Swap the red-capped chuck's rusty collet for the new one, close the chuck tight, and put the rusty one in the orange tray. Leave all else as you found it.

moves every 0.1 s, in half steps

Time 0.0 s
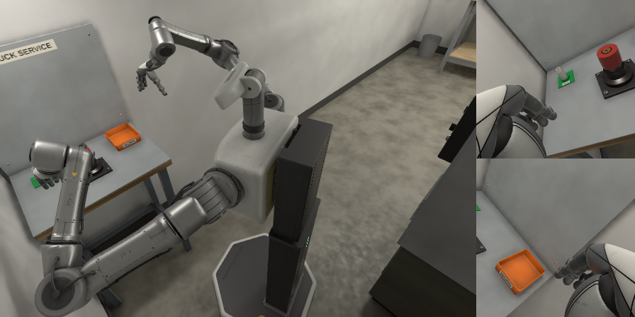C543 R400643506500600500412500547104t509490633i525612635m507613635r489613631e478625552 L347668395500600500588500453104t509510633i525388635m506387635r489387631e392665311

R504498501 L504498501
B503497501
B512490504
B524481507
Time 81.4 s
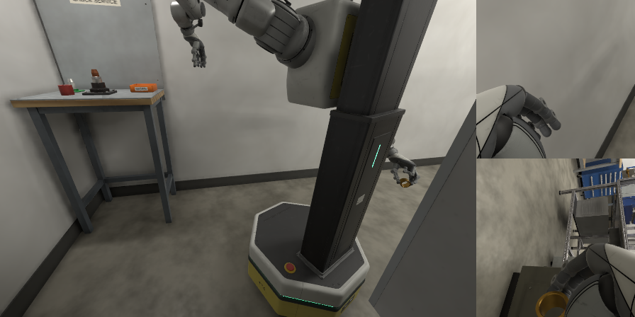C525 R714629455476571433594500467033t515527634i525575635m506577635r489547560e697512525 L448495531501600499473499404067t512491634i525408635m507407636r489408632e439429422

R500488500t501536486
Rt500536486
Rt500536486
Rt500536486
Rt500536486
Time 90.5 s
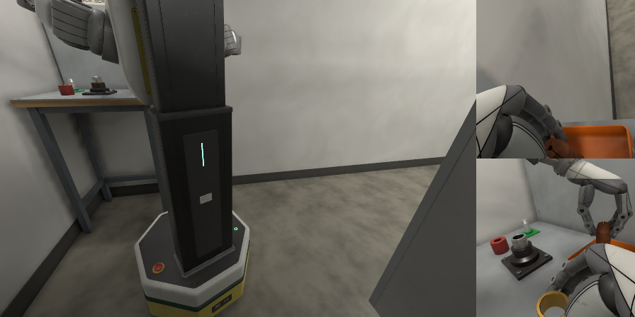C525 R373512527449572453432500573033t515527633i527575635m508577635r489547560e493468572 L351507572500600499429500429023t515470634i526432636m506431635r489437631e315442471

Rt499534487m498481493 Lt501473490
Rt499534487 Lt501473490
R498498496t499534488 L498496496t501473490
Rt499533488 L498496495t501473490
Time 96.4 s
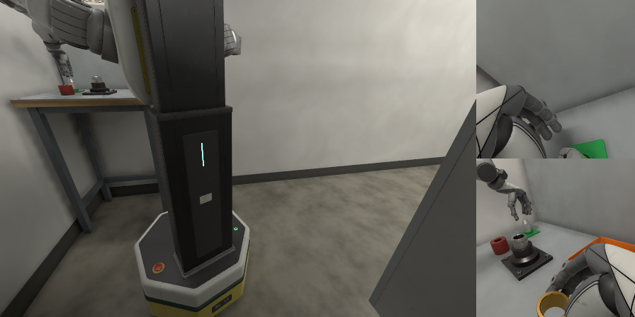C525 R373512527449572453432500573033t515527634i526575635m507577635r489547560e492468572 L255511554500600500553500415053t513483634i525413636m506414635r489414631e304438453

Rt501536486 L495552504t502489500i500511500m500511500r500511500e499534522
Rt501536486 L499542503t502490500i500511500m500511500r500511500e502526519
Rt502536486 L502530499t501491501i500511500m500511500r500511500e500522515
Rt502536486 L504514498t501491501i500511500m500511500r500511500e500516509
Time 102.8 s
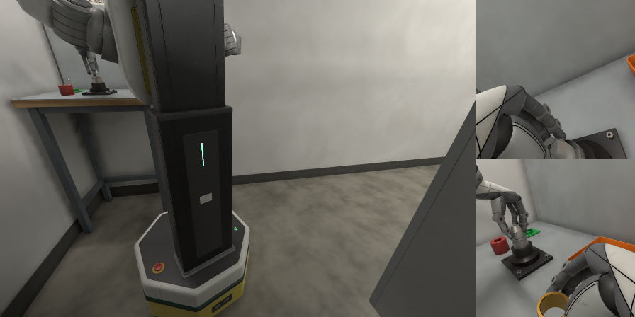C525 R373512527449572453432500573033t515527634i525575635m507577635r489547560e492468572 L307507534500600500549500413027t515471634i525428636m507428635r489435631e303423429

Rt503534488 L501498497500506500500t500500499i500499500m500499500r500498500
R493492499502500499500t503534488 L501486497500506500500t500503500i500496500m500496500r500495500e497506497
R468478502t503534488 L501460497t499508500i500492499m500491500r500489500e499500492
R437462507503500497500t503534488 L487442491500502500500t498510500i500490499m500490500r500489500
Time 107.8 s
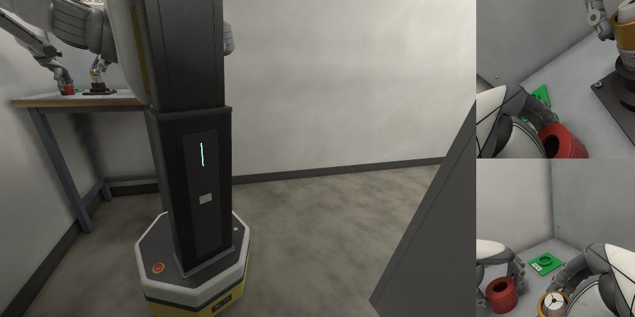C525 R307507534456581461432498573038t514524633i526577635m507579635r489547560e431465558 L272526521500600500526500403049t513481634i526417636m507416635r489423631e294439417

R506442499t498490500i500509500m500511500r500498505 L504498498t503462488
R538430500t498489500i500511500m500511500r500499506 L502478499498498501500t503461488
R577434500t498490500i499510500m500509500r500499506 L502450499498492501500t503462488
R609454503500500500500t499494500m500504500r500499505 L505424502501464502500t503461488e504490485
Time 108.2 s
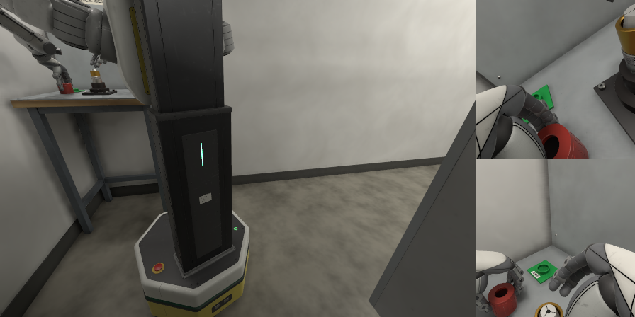C525 R313495534455581461432498574061t512513634i526589635m507591635r489545566e438458560 L271523521501600499528499404050t513481634i525416636m506416636r489423632e295437416

R626478502m500501500r500498504 L508414499501434502500t503461488
R632494501m500499500r500499503 L506414499500414500500t503461488
R635496502 L509414505500406500500t503461488
R638498503 L523420512501404502500t503461488e525454565
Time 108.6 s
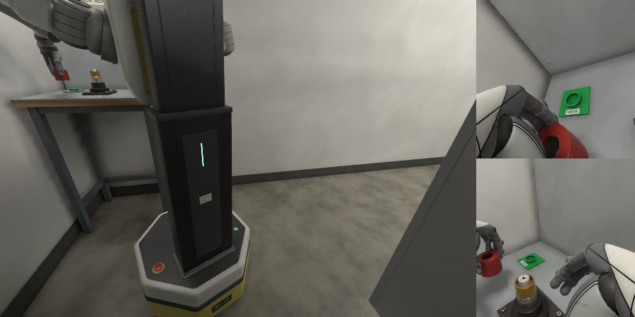C525 R340492535455580462433497574066t512510634i525592635m507592635r489544571e461454568 L272506521501600500576499435049t513481634i525416636m506416636r489423632e297433416

R640498502 L540426515499404503500t503462488e537446591
R641498502 L555440519498402501500t503462488e546450611
R641498502e637492492 L568454524498402501500t502462488e555458626
R638496503 L576468527496402502500t502461488e563468634
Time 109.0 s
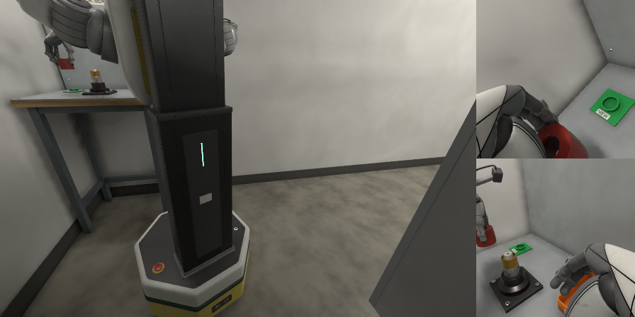C525 R369491536455580462433497574066t512510634i525592635m507592635r489544571e490452570 L282494525501600501600499500049t513481634i525417636m506416636r489423632e305422435

R635498502 L579474528496402502500t502462488e576474637
R615498501 L579484528496404502500t502462488e582486632
R590498499 L579492528498404501500t502462488e583500625
R554498497 L573500524497410499500t502462488e582508612
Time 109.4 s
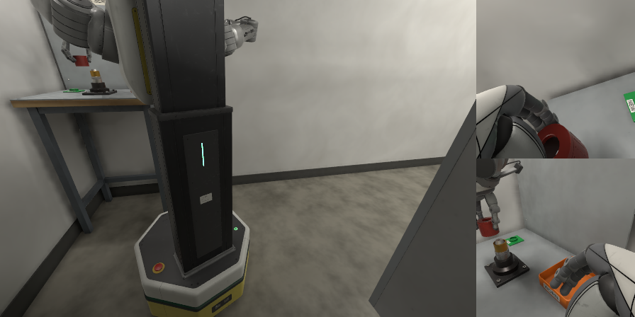C525 R393491538455581462433498574066t512510634i525592635m507592635r489544571e516451563 L298491531500600501576499565049t513481634i525417636m506416636r489423632e321418460

L562504520497420499500t502462488e581508595
L542502514498446501500t502462488e558510566
L519498507500476500500t502462488e527510534
R499498494 Lt502462488
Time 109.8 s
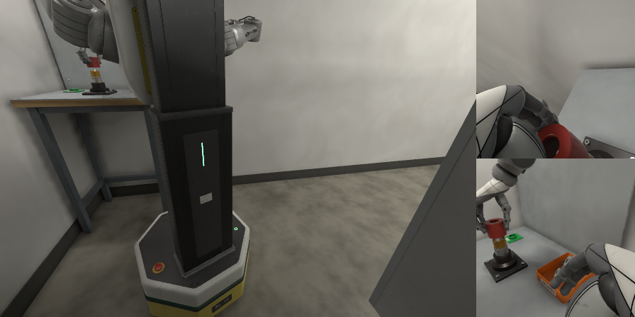C525 R395491538456581461432499574066t512510634i525592635m507592635r489544571e519451562 L307492535500600500544500590049t513481634i525417636m506416636r489423632e332419473

Lt502462488
Lt502462488
L501496497t502462488
Lt501462488
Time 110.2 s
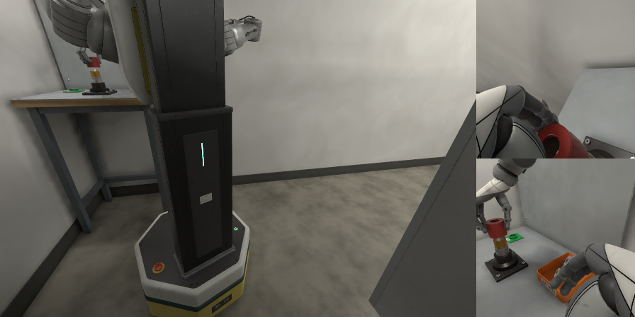C525 R395491537456581461432499574066t512510634i525592635m507592635r489544571e519450562 L307492535500600500544500590049t513481634i525417636m506416636r489423632e332419473

L498496496t501462488
Lt501462488
Lt501462488
Lt501462488
Lt501462488
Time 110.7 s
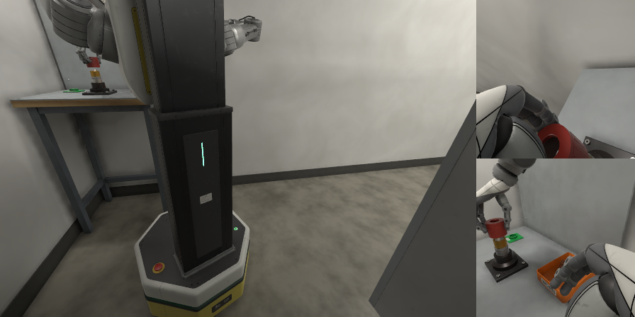C525 R395491538456581461432499573066t512510634i525592635m507592635r489544571e519451562 L307492534500600500544500590049t513481634i525417636m506416636r489423632e332419473

L500502496t501462488
L499520494t501462488
L497536493t501462488
R499500498 L498540495t501462488
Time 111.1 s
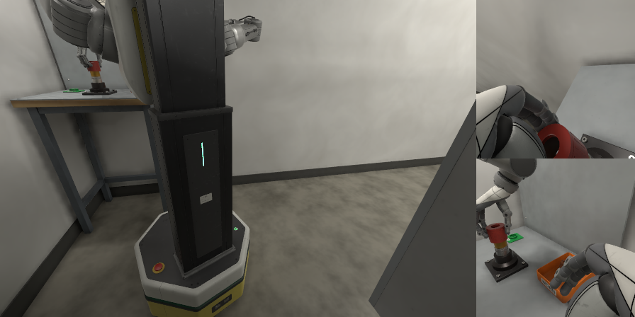C525 R395491538456581461432499573066t512510634i525592635m507592635r489544571e519451562 L307498534500600500544500590049t513481634i525417636m506416636r489423632e330421473

L500536496t501462488m501515496
L500528496t501462488
L500522496t500462488
L501518497t500462488
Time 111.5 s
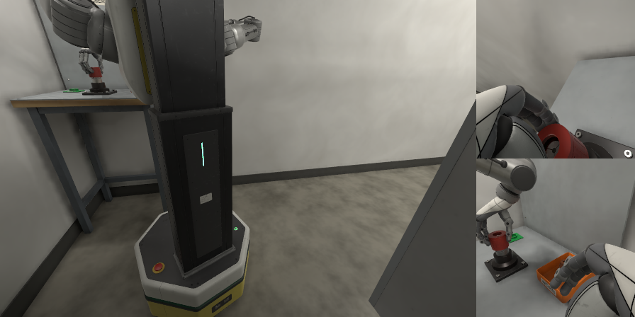C525 R395491538456581461432499573066t512510634i525592635m507592635r489544571e519451562 L306505534500600500544500590050t513482634i525417636m507416636r489423632e329424475

L501512497500502500500t500462488
L500504496500508500500t500461488m500514496
L502502495500520500500t500461488
L500502496500540500500t500461488e496488486
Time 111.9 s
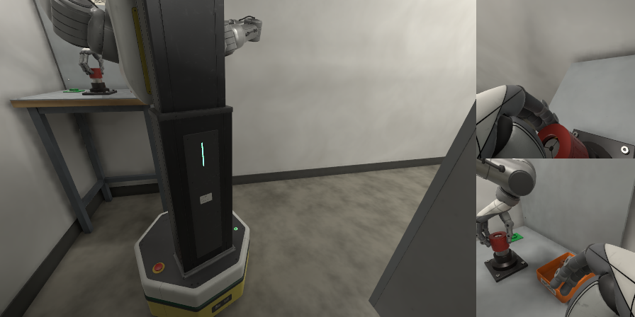C525 R396491538456581461432499573066t512510634i525592635m507592635r489544571e519451562 L306506534499600500553501585050t513482634i525417636m507416635r489423632e328424474

L500502496502562499500t500461488
L500502496502584499500t500461488
L498502496499602498500t500461488e466474439
L498502496499610498500t500461488
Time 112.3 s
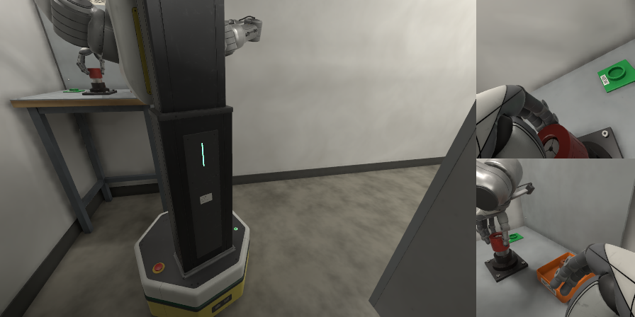C525 R396491538456581461432498573066t512510634i525592635m507592635r489544571e519451562 L306506534500600499593500536050t513482634i525417635m507416635r489423632e324418464

L498502496500612500500t500461488
L498502496502612499500t500461488e441502408
L498502496501612497500t500461488i498524494
L498502496501612497500t500461488e438524403
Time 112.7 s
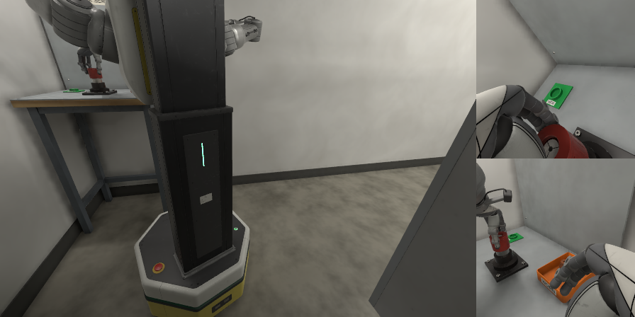C525 R396491537456581461432498573066t512510634i525592635m507592635r489544571e519451562 L307506534500600499590500457049t513482634i525417635m507416635r489423632e313417446

L498502496501612497500t500461488
L500500496501612497500t500460488m500513497e443548414
L498500496501608497500t500460488
L498500496501596497500t500461488
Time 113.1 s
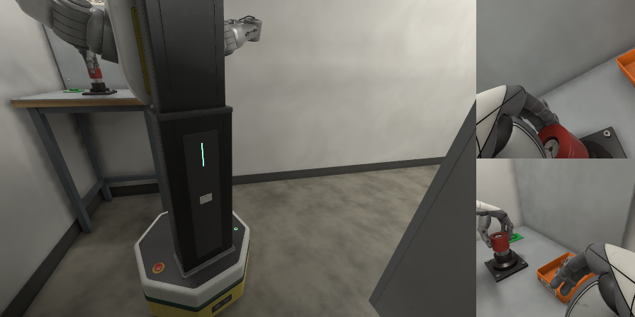C525 R395491537456581461432499574066t512510634i525592635m507592635r489544571e519451562 L307506534500600499533499406049t513482634i526418635m507416635r489423632e303424428

L498500496502582499500t500460488
L497502499502576499500t500461488e488522497
L497502499500574500500t500460488e470558502
L497500499499576498500t500460488e460588509
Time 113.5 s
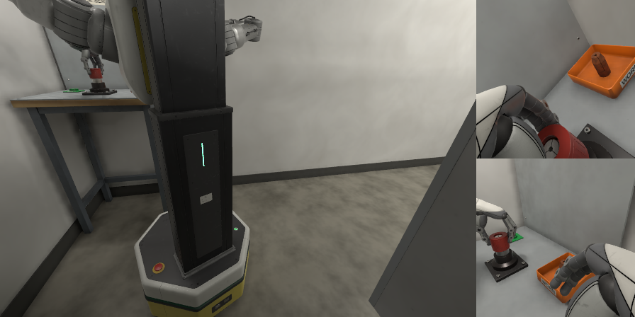C525 R396491537456581461432498574066t512510634i525592635m507592635r489544571e519451562 L307506534499600500479499402049t513482634i526418635m507416635r489423632e299430425

L498502501499582498500t500460488e462604524
L498502501499594498500t500460488
L498500501499606498500t500460488
L498500501499612498500t500461488
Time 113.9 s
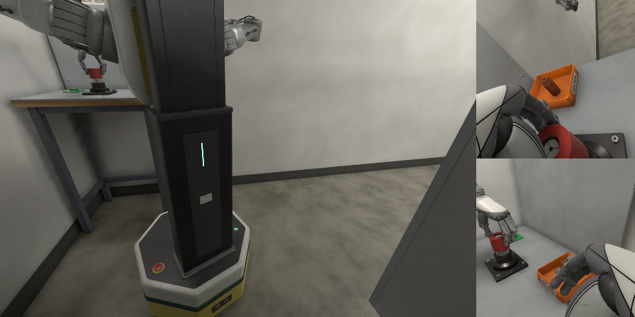C525 R395491537456581461432498574066t512510634i525592635m507592635r489544571e519451562 L307506534499600500420500439049t513482634i526417635m507416635r489423632e294448433

L501502502499612498500t500461488e524550616
L501502502498612501500t500461488
R501498497 L501502502498612501500t500461488e555522625
L503502501498612501500t500461488e564510620
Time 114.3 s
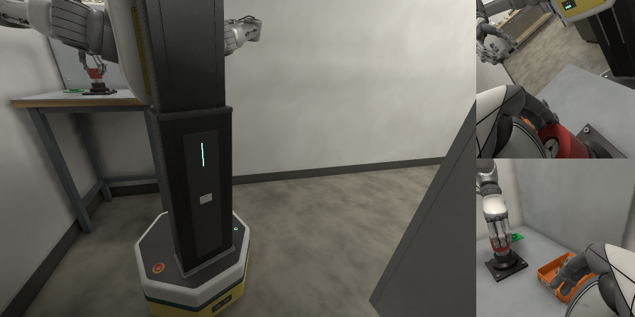C525 R395491537456581461432499574066t512510634i525592635m507592635r489544571e519451562 L306506534500600501401500516049t513482634i526417635m507416635r489423632e300455455

L503502501498608501500t500461488e567504608
L505502502498598501500t500461488e572474590
L505502502499588503500t500462488e579438576
L504500500499566503500t500461488e567442555
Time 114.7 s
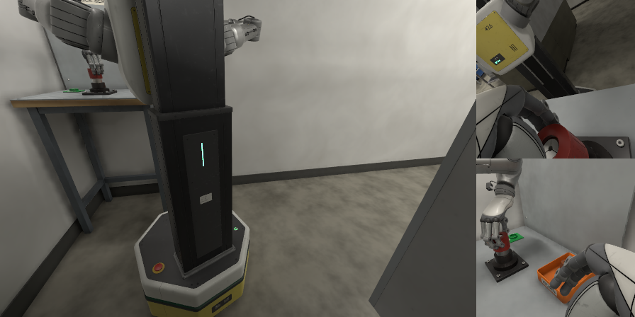C525 R395491537456581461432499573066t512510634i525592635m507592635r489544571e519451562 L306506534501600501433500575049t513482634i526417635m507416635r489423632e313449472

L504500500499532503500t500461488
L504500500499510503500t500461488
Lt500461488
Lt500461488
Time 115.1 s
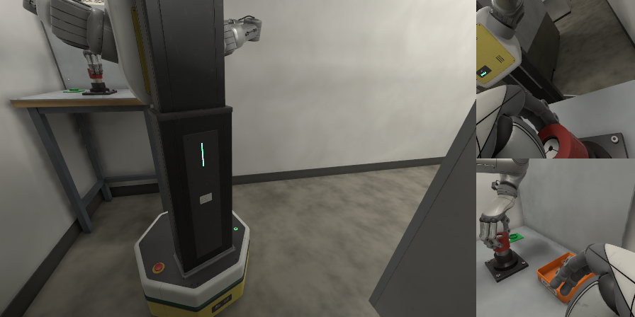C525 R395491537456581461432499573066t512510634i525592635m507592635r489544571e519451562 L306506534500600500440500580049t513482634i526417635m507416635r489423632e317445475

L504502500t499480496i498512498m500507499
L504502500500498500500t500499500i500501500m500501500
L504502500502494499500t500501500i500499500m500499500r500499500
L504502500502490499500
L504502498500478500500t500500499i499500500m500499500r500498500
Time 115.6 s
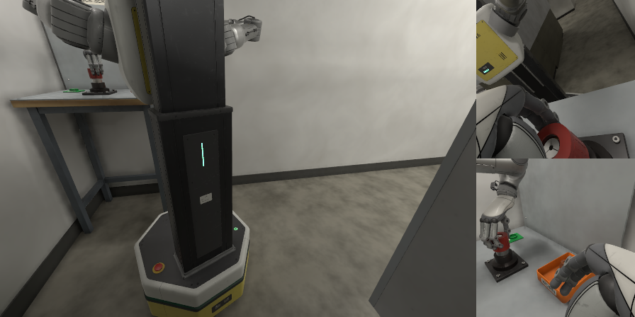C525 R395491537456581461432499573066t512510634i525592635m507592635r489544571e519451562 L307506534500600500437500577054t513484634i527415635m507414636r489423632e316445475

L502500499500458500500t500501500i499500500m500499500r500498500e496500495
L499500498500434500500t499504500i500496500m500495500r500494500
L498498496502410499500t499507500i499492500m500493500r500489500
L498498495502396499500t499505500m499495500r500489500e438504416
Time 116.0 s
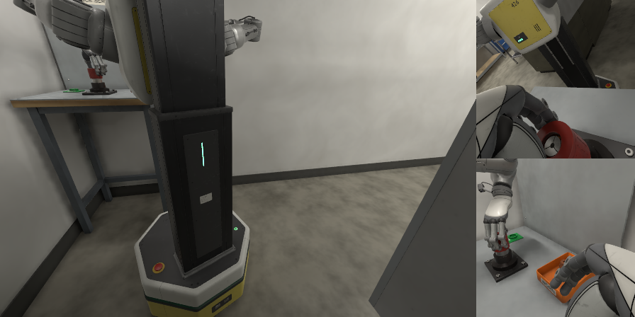C525 R396491538456581461432499573066t512510634i525592635m507592635r489544571e519451562 L307507535499600499409500541061t512487634i526411636m507410636r489416632e312444469

L497498493502390499500t500502500i499498500m499499500e424518392
L498496495502388499500i500502500m499502500e431516382
L498494496504388498500t500499501
L501494497504388498500e473462393
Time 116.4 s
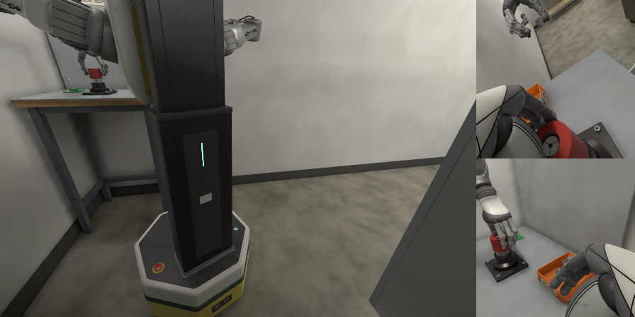C525 R395491537456581461432499573066t512510634i525592635m507592635r489544571e519451562 L306507534499600498407498463064t512490634i525409636m506409636r489409632e299444445

L503496497504388500500t500499500
L503498497504392500500e512426429
L503498497504402500500i499500500
L503496497504412500500e553396491
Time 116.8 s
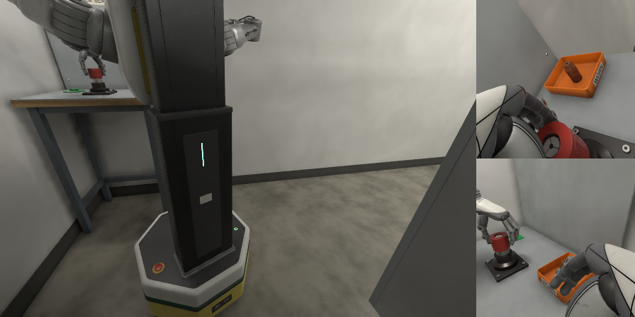C525 R395491537456581461432499573066t512510634i525592635m507592635r489544571e519451562 L306507534500600498460498408063t512489634i525410636m506410636r489409632e301428430

L504496498503434501500
L504496498503456501500
L503500497501466502500
L499498494501470502500e551450530
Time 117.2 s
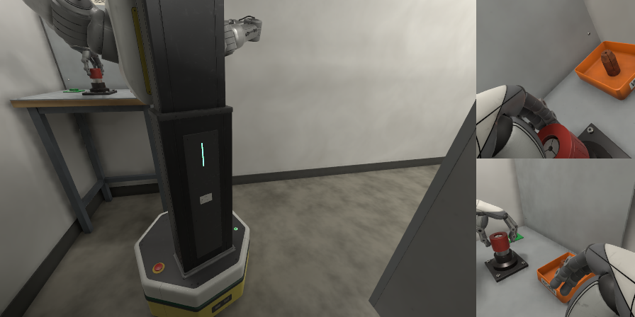C525 R395491537456581461432499573066t512510634i525592635m507592635r489544571e519451562 L306507534501600499498499400063t512489634i524410636m506410636r489409632e314410434

L500496496501470502500e513488505
L502500495500468500500e485514491
L500502496500462500500e468530484
L501500497502436499500e451554483
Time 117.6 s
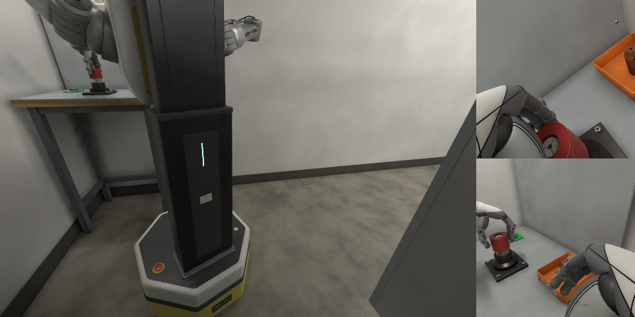C525 R395491537456581461432499573066t512510634i525592635m507592635r489544571e519451562 L306507534500600499522499403063t512489634i524410636m506410636r489409632e313410433

L502498499503408501500e451568503
L500496500503392501500e469560534
L502496499501388502500
L504498498498388501500
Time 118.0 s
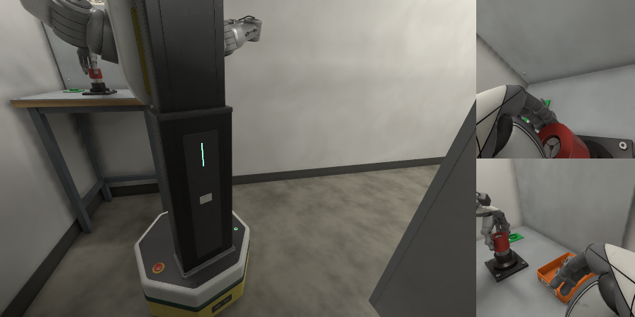C525 R395491537456581461432499574066t512510634i525592635m507592635r489544571e519451562 L306506534501600501582500443063t512489634i524410636m506410636r489409632e308420438

L506498499498388501500
L505498498498388501500e562492608
L504500498496390502500
L504500498496390502500
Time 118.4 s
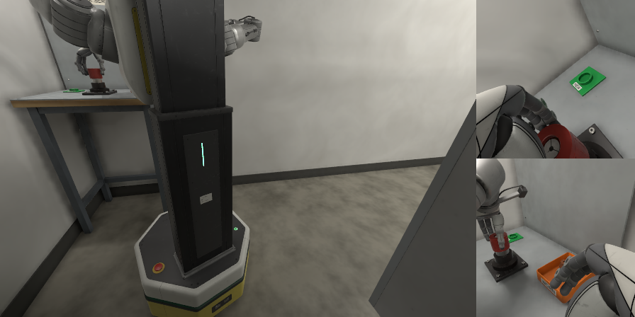C525 R395491538456581461432499573066t512510634i525592635m507592635r489544571e519451562 L306506534500600501598500521063t512489634i524410636m506410636r489409632e318418457

L505500498497388499500e558524594
L505500498497388499500e557528586
L506498499497396499500
L504498498497434499500
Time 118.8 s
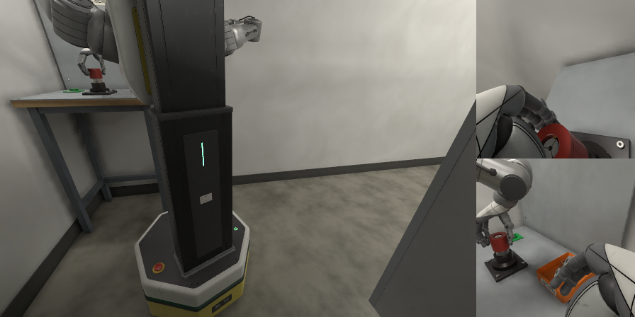C525 R395491538456581461432499574066t512510634i525592635m507592635r489544571e519451562 L307506534499600501553500585063t512489634i524410636m506410636r489409632e328423473

hold
hold
L503498497
hold
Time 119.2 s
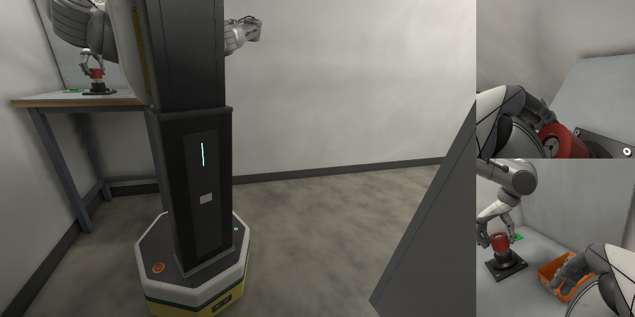C525 R395491537456581461432498573066t512510634i525592635m507592635r489544571e519451562 L307506534500600500544500590063t512489634i524410636m506410636r489409632e329425475

hold
Lt501496500i500503500m500504500r500503500
L501500497500504500500t501493500i500507500m500507500r500507500
L501500497502508499500t502490501i500510500m500510500r500510500
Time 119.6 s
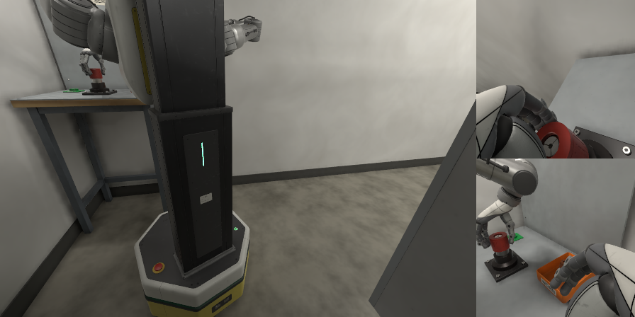C525 R395491538456581461432499573066t512510634i525592635m507592635r489544571e519451562 L307506534500600500545500589057t513486634i524412636m506413636r489412632e329425475

L499498498502514499500t502489501i500507500m500511500r500511500
L499498498500532500500t500494499i500504499m500502499r500503500
L499500498500552500500t501478495i499511498m500506497e494482481
L499500498500578500500t503464489i499519496m500510496
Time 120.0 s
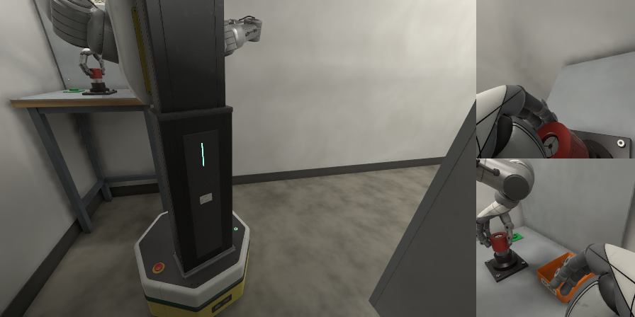C525 R395491538456581461432499573066t512510634i525592635m507592635r489544571e519451562 L307507534500600500564500577052t513482634i525415635m506415636r489419632e328422472

L498498496502598499500t503462489i499521496m500512497
L498498496502608499500t504461488i498524495m500515496r500501500e457476425
L497498497502610499500t503462488r500503500
L497498497502612499500t503462488
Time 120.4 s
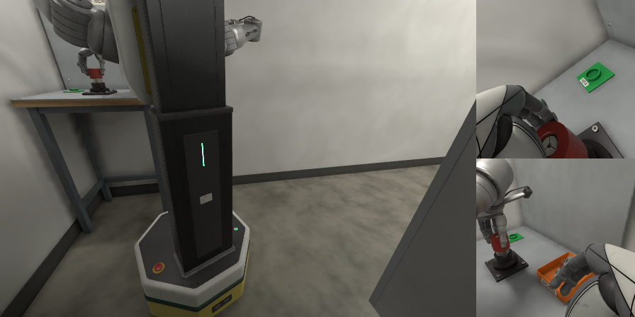C525 R396491537456581461432498573066t512510634i525592635m507592635r489544571e519451562 L307507534500600499599500511050t513481634i525415635m505415635r489420632e320417457

L497498499502612499500t503461488e436508404
L497498499502612499500t503461488
L497498499502610499500t503461487e444528407
L497498499501610497500t503461487
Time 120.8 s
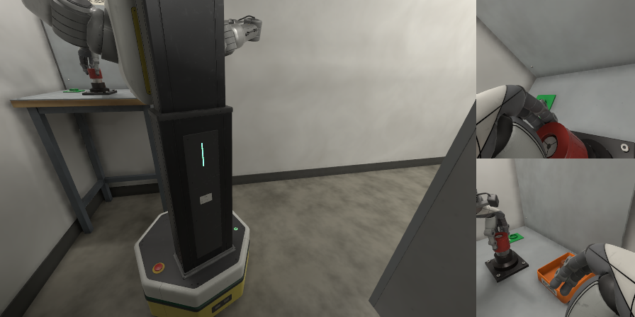C525 R395491537456581461432499573066t512510634i525592635m507592635r489544571e519451562 L307507534499600499576500435050t513481634i524416635m505416635r489421632e308420437

L498498501501608497500t503460487m501514497e454544429
L496498502503596497500t503461488
L498498501503582497500t503460488
L499498503501572497500t503460487e492514497
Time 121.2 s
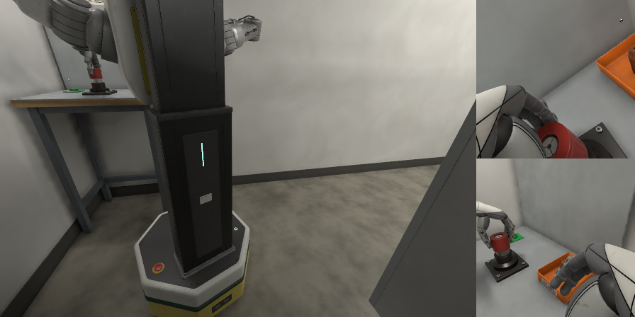C525 R395491537456581461432498574066t512510634i525592635m507592635r489544571e519451562 L307507534500600499515499401050t513482634i525416635m506416635r489421632e302425426

L497498503500570500500t503460487e477546504
L499498503500572500500t503460488e465576505
L499498503499576498500t503459487e463594515
L499498503498588496500t503459488i498521496e471598542
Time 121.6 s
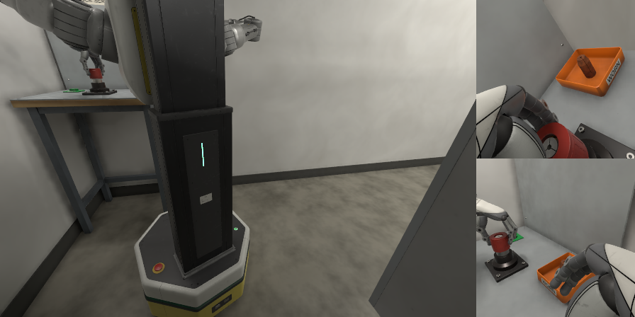C525 R395491537456581461432498574066t512510634i525592635m507592635r489544571e519451562 L306507534498600500463499407050t513482634i525417635m506416635r489421632e296438426

L499498503498602496500t503459487m500513497
L502500504498610496500t503460487
L502500504499612498500t503460487i497522495e520552612
L503500503499612498500t503460487
